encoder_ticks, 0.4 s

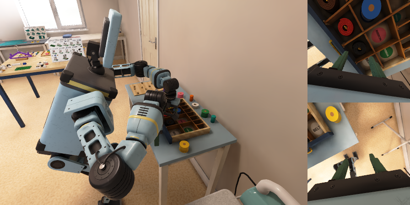R joints -47 102 99 133 105 -103 67, 359 -337 182, 0 0 -100, -18 -98 0, 63. L joints 126 -3 -93 71 94 -89 121, 523 -79 97, 0 0 -100, 74 -68 0, 63. Torso joints 328. Base. Camera 222 -851 720, 21 81 -54, 97 -26 -2
1518,3209,3170,3564,3244,881,2814,63,3480,2017,993,2855,3119,1041,3426,63,328,0,0,2048

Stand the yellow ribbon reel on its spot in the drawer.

1517,3208,3170,3562,3243,882,2811,63,3479,2014,992,2851,3118,1041,3424,63,328,50,-22,1973
